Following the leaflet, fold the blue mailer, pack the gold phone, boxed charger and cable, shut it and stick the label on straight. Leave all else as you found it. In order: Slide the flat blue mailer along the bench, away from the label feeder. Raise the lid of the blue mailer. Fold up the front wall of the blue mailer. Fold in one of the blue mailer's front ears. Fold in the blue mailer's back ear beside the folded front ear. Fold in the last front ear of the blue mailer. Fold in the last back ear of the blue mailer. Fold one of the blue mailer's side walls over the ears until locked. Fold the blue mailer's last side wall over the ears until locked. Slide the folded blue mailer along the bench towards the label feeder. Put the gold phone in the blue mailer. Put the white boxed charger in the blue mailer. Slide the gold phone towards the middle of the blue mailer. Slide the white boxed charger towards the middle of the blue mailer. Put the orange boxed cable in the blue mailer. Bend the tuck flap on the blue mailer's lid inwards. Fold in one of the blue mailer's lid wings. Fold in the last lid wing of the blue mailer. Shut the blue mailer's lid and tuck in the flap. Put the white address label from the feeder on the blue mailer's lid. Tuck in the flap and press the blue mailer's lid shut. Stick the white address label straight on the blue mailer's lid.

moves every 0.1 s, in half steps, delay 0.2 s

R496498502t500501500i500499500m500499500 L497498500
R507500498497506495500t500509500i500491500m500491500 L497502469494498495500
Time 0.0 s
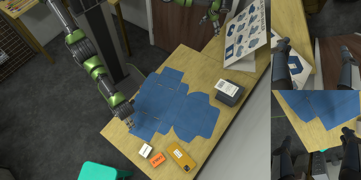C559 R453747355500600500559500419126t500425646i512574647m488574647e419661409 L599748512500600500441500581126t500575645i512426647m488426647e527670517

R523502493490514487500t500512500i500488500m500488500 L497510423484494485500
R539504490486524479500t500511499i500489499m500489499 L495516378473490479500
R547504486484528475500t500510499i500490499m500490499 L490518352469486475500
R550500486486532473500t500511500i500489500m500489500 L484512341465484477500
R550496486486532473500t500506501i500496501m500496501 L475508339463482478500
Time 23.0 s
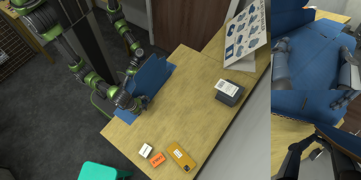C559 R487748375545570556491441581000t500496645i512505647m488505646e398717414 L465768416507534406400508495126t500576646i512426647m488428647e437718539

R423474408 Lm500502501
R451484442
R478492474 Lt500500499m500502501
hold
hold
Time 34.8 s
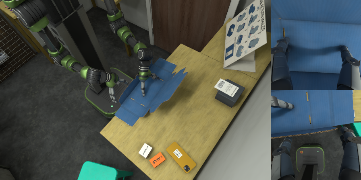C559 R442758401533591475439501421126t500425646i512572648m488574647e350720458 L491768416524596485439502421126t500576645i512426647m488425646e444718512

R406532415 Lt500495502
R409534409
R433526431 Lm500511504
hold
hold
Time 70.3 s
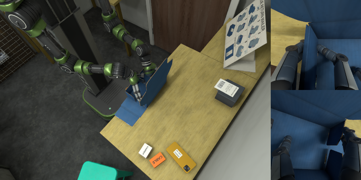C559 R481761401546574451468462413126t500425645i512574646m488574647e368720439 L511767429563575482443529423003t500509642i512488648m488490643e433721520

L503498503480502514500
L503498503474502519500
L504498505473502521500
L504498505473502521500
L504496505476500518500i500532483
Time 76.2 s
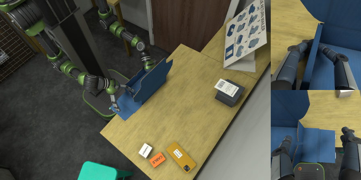C559 R454746382552577462441500420126t500425645i512574647m488574647e352721446 L512766431567560457444503417004t500512644i512492648m488489644e424721530

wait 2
Li500513494m500507497
hold
R492500497499500498500 Lt500494498i500510496m500505498
R456504477491506489500 Lt500498500i500503499m500502500
R413510453482512479500 Lt500501500i500499500m500499500
R379514435475516471500 Lt500502500i500498500m500498500
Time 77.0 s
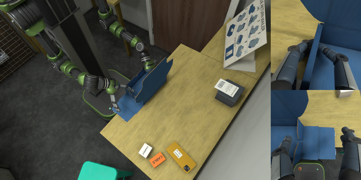C559 R454746382552576462441500420126t500425645i512574647m488574647e351721447 L512766431568560458446503416005t500512644i512492649m488489644e424721530

R364518427473518468500 L498502501500500500500t500503500i500497500m500497500
R364536430468518469500 L498504501500508503500t500504500i500496500m500496500
R368560434464516473500 L501504502500518506500t500514500i500482498m500486501
R373576438459514474500 L503504503498526507500t500522501i500476498m500478502
R377588442458512475500 L505502503498528507500t500527501i500473498m500472501
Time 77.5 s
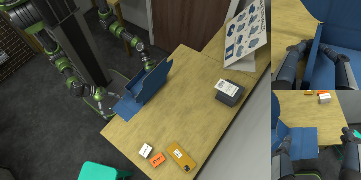C559 R434749370560561448434500425126t500425645i512574647m488574647e345719461 L512766431567561458445503417012t500516644i512488649m488485645e424721530

R401608458454508468500 L504502502498522504500t500520501i500479499m500478501
R429622479452504462500 L503500500501514502500t500511500m500489500
R469608500453502461500 L500500500503506500500
R503580521460502466500 L499500498504502499500
R542540546473502478500 L499498498506500498500
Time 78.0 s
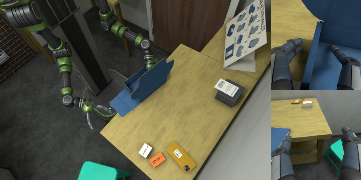C559 R412769360567526430429494430126t500425645i512574647m488574647e353719463 L512767431558563449433501426073t500546645i512456647m488455647e427721528

R567512566 L499498498
R560498561 L499496498505500496500
R538496541 L500498500506500498500
L500498500506500498500
L500498497506500498500
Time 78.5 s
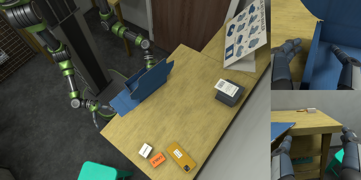C559 R420776368568507427427493432126t500425645i512574647m488574647e349719464 L512767430558565451433505426075t500547645i512455647m488455647e427721527

L500498497506500498500
L499498498
L499498498506500498500
L497498500506500498500
L499498498506500498500
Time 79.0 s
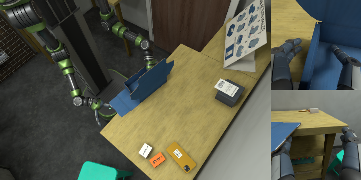C559 R421776370568508427427493432126t500425645i512574647m488574647e348719464 L513766430559566453433508427075t500547645i512455647m488455647e428721527

L499500498506500498500m500499500
L499504498
L498510501
L498512501
L498514501499500498500
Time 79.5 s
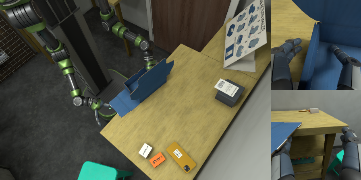C559 R421776370568508427428493431126t500425645i512574647m488574647e348719464 L513767430560566455433512427075t500547645i512455647m488455647e428721526

hold
L500514503
Lt500501501
hold
hold
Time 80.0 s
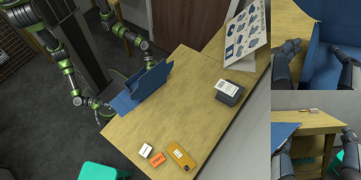C559 R421776370568507427428493431126t500425645i512574647m488574647e348719464 L513767429560565454432511427074t500546645i512455647m488454647e428721526

hold
hold
R502500499
R503500497
Lt500502501
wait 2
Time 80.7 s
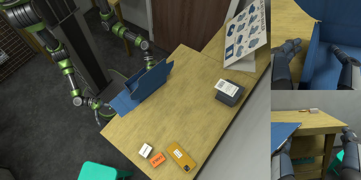C559 R421776369568507427428493431126t500425645i512574647m488574647e348719463 L513767430560565453432510427074t500546646i512455647m488454647e428721526

Lt500502500
R503500500 L501514502 B499499500
R508500503 L507514505 B498497500
R512500505 L512514505 B497494500
R519500507 L518514508 B496492500
R525500508 L522512510 B494490500
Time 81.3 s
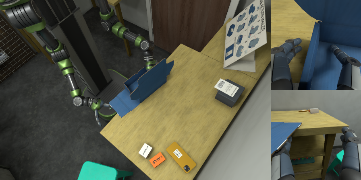C559 R421776369568508427428493432126t500425645i512574647m488574647e347719463 L513767430560565453432510427074t500546646i512455647m488454647e427721526

R529500509 L528512511t500503500 B493489500
R533498511 L530512514t500504500 B493488500
R536498514 L531514515 B493487500
R539500514 L533514514 B492487500
R537500513 L533512514t500505500m500500499 B492487500
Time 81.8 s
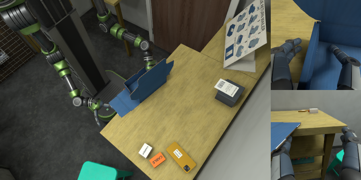C559 R421775369568507427428493432126t500425645i512574647m488574647e338719459 L512767429560565453432510427073t500545645i512455647m488454647e423721521

R534500513 L530512514 B493488500
R533500511 L527512514t500506500 B494489500
R530500511 L523514512 B495491500
R526500509 L519514510m500500501 B496492500
R519500507 L515514508t500506500 B497495500
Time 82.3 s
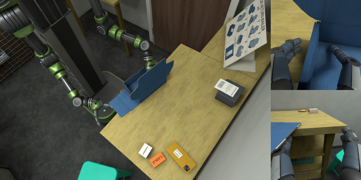C559 R421776369568507427428493431126t500425645i512574647m488574647e329719454 L512767429560565453432510427073t500545645i512455647m488455646e420721517

R512500505 B498497500
Lt500506500
hold
hold
L498512501
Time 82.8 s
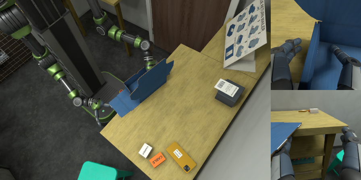C559 R422776369568507427428493431126t500425645i512574647m488574647e327719452 L513767430560565454432510427075t500547645i512455647m488454647e420721516

hold
Lt500504501
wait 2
R483474538494510505500t500508500i500493500m500492500 L500506500502500499500
R464446578488522508500t500513500i500488500m500488500 L498510501504500499500t500503500
R463428586483522514500t500512500i500489499m500489499 L498514501
R487422556484510521500t500511500i500490499m500490499 L498514501506498498500
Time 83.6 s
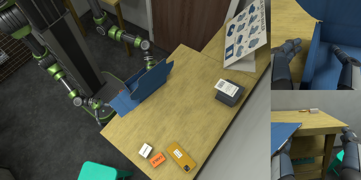C559 R421774372566507426426491433122t500430646i512569647m488569647e322718456 L513767430560565453432510427076t500548646i512455647m488454647e420721516

R516422513488496526500t500512500i500489500m500489500 Lt500502500
R538422480494488524500t500512500i500488500m500488500 L497514500t500501500
R551424464501482520500t500511500i500488500m500487500
R561428458516476515500t500501500i500499500m500499500 Lt500501500
R571432457532470512500t500506500i500496500m500496500 Lt500500501
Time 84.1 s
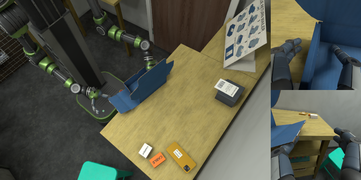C559 R421759379564509423427475436084t500449646i512551647m488550647e312715460 L513767430560565454433510427076t500548645i512455647m488454647e420721516

R581438465546466511500t500511499i500492500m500492500
R587442476559462510500t500516499i500488500m500488500
R594448496566464512500t500514498i500488499m500488499
R600452515571466516500t500494500i500502500m500502500
R601462535567476519500t500487501
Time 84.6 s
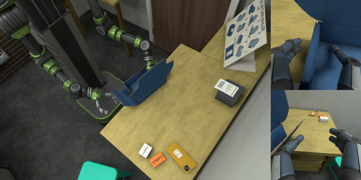C559 R437746373577530444444489418058t500464645i512539647m488539647e327720450 L513767430560565454433510427076t500547646i512455647m488454647e420721516

R598472550559486520500t500485501 Lt500500499
R590484560547502518500t500491500 Lt500500499
R581496565536516517500t500494500
R570508564524528516500t500497500 Lt500500501
R556516560511534517500t500499500
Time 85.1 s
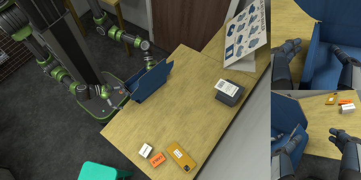C559 R456741381577557470453518414073t500452645i512543647m488542647e340721437 L513767429560565454433510427075t500547645i512455647m488454647e420721516

R545522553503536516500t500501500 Lt500499501
R540528547499536517500t500501500 Lt500499501
R537534540494534518500t500501500
R533538535490532519500
R524530525489522515500
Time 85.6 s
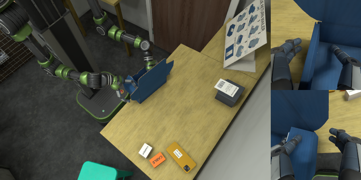C559 R465745391561567458433516428071t500454645i512543647m488542647e342721436 L513767429560565454433510427075t500547645i512455647m488454647e420721516

R513518515
R505508506t500500501
hold
Lt500498500
hold
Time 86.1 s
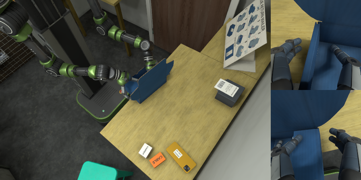C559 R469749394551569448424508436070t500455646i512543647m488542647e345721436 L513767429560565454433510427075t500547646i512455647m488454647e420721516

Rt500501500i500498500m500497500
R505514503498500504500t500504499i500495500m500495500
R510528505494500508500m500495500
R511542507492500512500t500504500i500495500m500495500
R511546507492500512500t500505500i500495500m500495500
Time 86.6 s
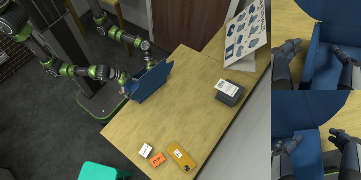C559 R469750395550569448424507436066t500457646i512540647m488539647e346721436 L513767429560565454433510427075t500547645i512455647m488454647e420721516

R508546503496500511500t500505500i500495500m500495500 Lt500498501
R503544500499500511500t500505500i500495500m500495500
R499540498499500514500t500505500i500495500m500495500
R497538497497500521500t500500501i500495500m500495500
R497532497495502525500t500499500i500495500m500495500
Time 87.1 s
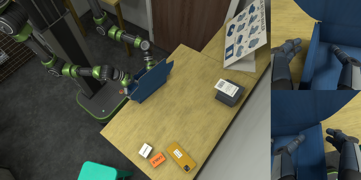C559 R471759395545571446423499436052t500463645i512533647m488532647e349721435 L513767429560565454433510427075t500547646i512455647m488454647e420721516

R500524497493502529500i500495500m500495500
R499518498492502528500i500494500m500495500 Lt500497500
R502512499491502526500i500494500m500495500
R499510498491502523500i500494500m500495500
R499506498491502521500i500494500m500495500
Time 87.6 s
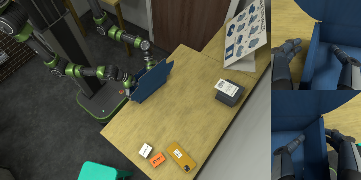C559 R470764395532575443424484437046t500462645i512525647m488525647e355720434 L513767429560565454433510427075t500547646i512455647m488454647e420721516

R499506498491500518500i500494500m500495500
R499506498493500514500i500494500m500495500
R496508498i500499499m500495500
R495510497497500505500t500500501m500495500
R493512495t500503500i500494498m500498499
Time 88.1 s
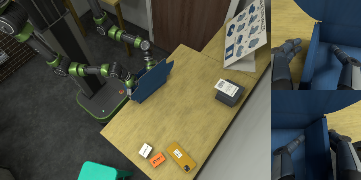C559 R470765395523575438427472438040t500462645i512520648m488518647e360719434 L513767429560565454433510427075t500547645i512455647m488454647e420721516

R493514495500500503500t500517497i500484495m500489496
Rt500530491i500476491m500480491
R495512497t500533489i500473488m500476489
R497506500502500499500t500525491i500474488m500479489
R497504500506500495500t500524491i500471487m500476489 Lt500497501
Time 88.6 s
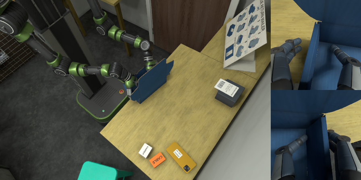C559 R469766394522575438427471438023t500473643i512516646m488512645e359719434 L513767429560565454433510427075t500547645i512455647m488454647e420721516

R498502501511500488500t500519493i500471487m500476489
R500500503516500481500i500473488m500477490
R500500503519500476500t500514495
R500502503522498473500 Lt500499500
R500500503522498473500m500479488
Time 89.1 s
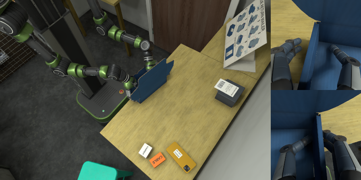C559 R468766393526577442425479437003t500485640i512507645m488504644e356720434 L513767429560565453432510427073t500545646i512455647m488455647e420721516

R501500504522500476500t500516493
R503500503516500481500 Lt500500501
R504498505
hold
Ri500480489m500478488
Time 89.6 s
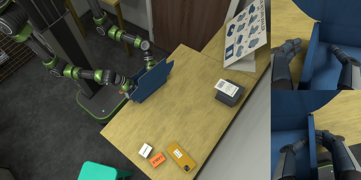C559 R468766392538579452423498436003t500484641i512504644m488504644e351721434 L513767429560565454432510427074t500546646i512455647m488455647e420721516

Lt500501500
hold
Rt500515494i500483491m500481490 Lm500500499
Rt500506498i500492497m500492497 Lt500501500
Rt500499500i500501500m500501500
Rt500498500i500502500m500501500
Rm500501499
Rm500499499 Lm500500501
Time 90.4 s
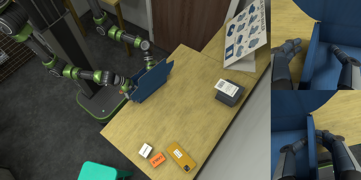C559 R468766393539579453423499436007t500483642i512507645m488507645e351721434 L513767430560565454433510427074t500546646i512455647m488455646e420721516

R503500503500500500500t500501500i500498499
R505500506491500511500t500503500m500497499
R509500508480500523500t500505499i500497498
R512500511470500533500t500506499i500496498m500496498
R513500512467500539500i500495498m500495498
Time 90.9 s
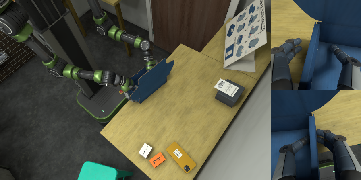C559 R468766393537579451424496436008t500483642i512509646m488509645e352720434 L513767430560565454433510427075t500547645i512455647m488454647e420721516

R512500511472500532500i500493498
R509498508483500520500t500503500i500492497m500494498
Ri500490496m500493497
Ri500488495m500492497 Lt500501500
Ri500487495
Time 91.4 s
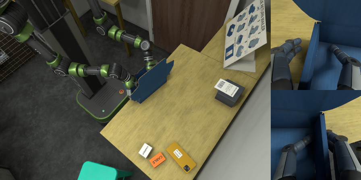C559 R469767394521575438427470439006t500488641i512513647m488509645e360719434 L513767429560565454433510427074t500546645i512455647m488455647e420721516

Ri500486494m500491496
Rt500502499i500484493
Rt500499501i500490496m500497499
R505498503t500505499i500488495m500492497
R503500503503498497500t500516493i500481491m500484493
R501500502t500524486i500474487m500477488
Rt500522487 Lt500501501
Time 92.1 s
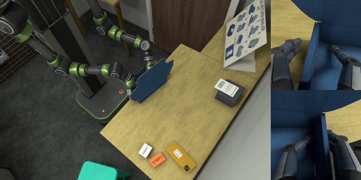C559 R469767394521575437427469439004t500489642i512512646m488509645e360719434 L513767429560565454433510427074t500546645i512455647m488455647e420721516

R501498502502500496500t500522487i500474487m500477488
R500498500505500493500
R500498500508500488500
R499498498514500483500 Lm500500499
R496498498519500476500
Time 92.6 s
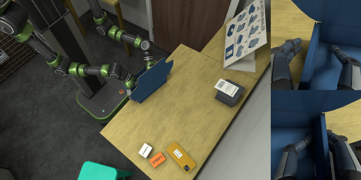C559 R469767394523576439426473438003t500490641i512512646m488508645e359719434 L513767430560565454433510427075t500547646i512455647m488455647e420721516

R496498498522498473500
R496498498522498473500 Lm500499500
R496496498520498475500
R497496497516500481500i500478489
R499496498
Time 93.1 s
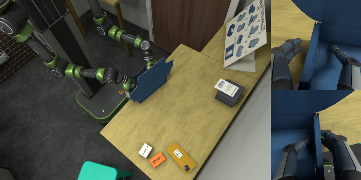C559 R468767393535579450424493436003t500489642i512509645m488508645e352720434 L513767430560565454433510427075t500547646i512455647m488454646e420721516

R500496500505500493500 Lm500500501
Rt500525485i500480490
hold
hold
R498496501499500498500 L497514503506502498500
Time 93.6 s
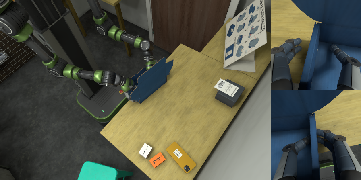C559 R468767393539579453424499435003t500488642i512509645m488508645e351721434 L513767430560565454433510427075t500547646i512455647m488454647e420721516

R497496503489500493500t500523487i500482491m500478489 L500514500506514498500
R497496503478500490500t500522488i500483492m500479490 L500514497506524498500t500501500
R495498504470500486500t500521488i500484492m500480490 L499514498504524499500
R497500503464498486500t500521489i500484493m500481491
R496506501464498491500i500485493m500482491
R497508500463498500500 Lt500503500
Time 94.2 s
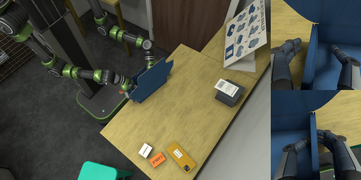C559 R468766393543571445424496436003t500488643i512509646m488508645e347721436 L513767429556565448426511433073t500545646i512455647m488454647e422720514

R500512500465498506500m500483492 Lt500504500
R502516499469498510500m500484492
R500518497475500508500 Lt500504500
R500516497 Lt500505500
R499510496489504493500 L500516503
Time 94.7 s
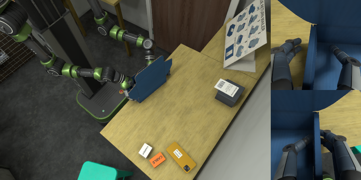C559 R468766394542564436426483435003t500488643i512510646m488507645e348721436 L513766428555564447425510434073t500545645i512455647m488454647e423720514

R499504496497502487500 L498508504
R499500496500500484500t500519489i500481491 Lt500505501
hold
hold
Lt500505500
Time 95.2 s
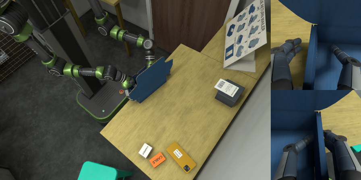C559 R468766394540563433424482438003t500489642i512511647m488508645e348721436 L513766429555566449425511434074t500546646i512455647m488454647e423720514

L498508504502504499500
hold
R495502497498494494500 L494510502
R486502483498490494500 L481510493502500499500
R474502467498488494500 L463510481502496499500
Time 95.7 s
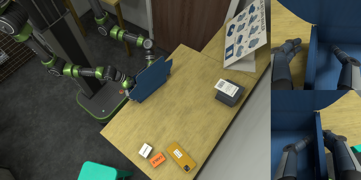C559 R468766394540563433423483438003t500489642i512511647m488508645e348721436 L513766429555565448425512434075t500547646i512455647m488454647e422720514

R463502453498484494500 L450510472503494500500
R457502447498484494500i500483492 L442510466503492500500t500505499
R456502445498482494500 L440510464500492500500
R456502445498482494500 L440510464500492500500
R458502444498482494500 L440510464500492500500
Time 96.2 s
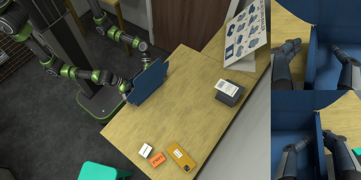C559 R464766387544563436427484434003t500489642i512510647m488508645e344721436 L507766425558566452429512431075t500547645i512455647m488454647e419721516

R458502444498484494500 L440508464502490499500
R458502444498484494500 L439508465502490499500t500504500
R457502447498484494500 L443508467502492499500
R468502462498486494500 L455508475
hold
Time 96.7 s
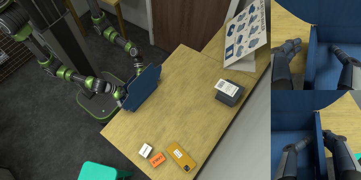C559 R456766376550562440433484428003t500489642i512510647m488508645e340721437 L495766417562565456435512425076t500547645i512455647m488454647e414721518

Lt500503501
hold
R495504497
L497510503503500500500
hold
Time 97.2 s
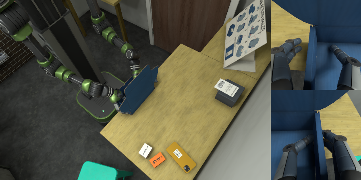C559 R454766373551562440434483426003t500489642i512510647m488508645e340721437 L492766415562565457436511424075t500547646i512455647m488454647e413721518

hold
hold
hold
Lt500502500 B505503500
B514508500
B525515500
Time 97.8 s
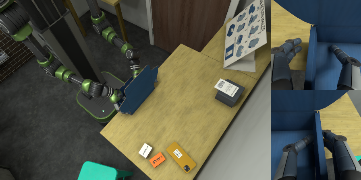C559 R454766373551562440434483427003t500489642i512510647m488508645e340721437 L492766415562565457436511424076t500548646i512455647m488454647e414721518

L509512498 B535520500
Lt500499500 B543525500
R510504502 B549529500
Lt500498500 B554532501
B556533500
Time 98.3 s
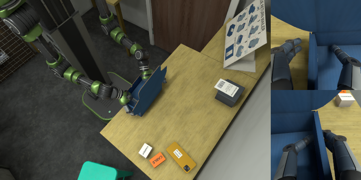C559 R475766368553561441435484426003t500489642i512510646m488508645e362721433 L513766411561567459436513425077t500549646i512455647m488454647e436721514

Lt500498500 B557533500
B556533500
Rt500517491i500486494m500484493 Lt500498500 B553531500
Rt500514493i500489495m500487495 Lt500497500 B547527500
Rt500516492i500486494m500485494 B540523500
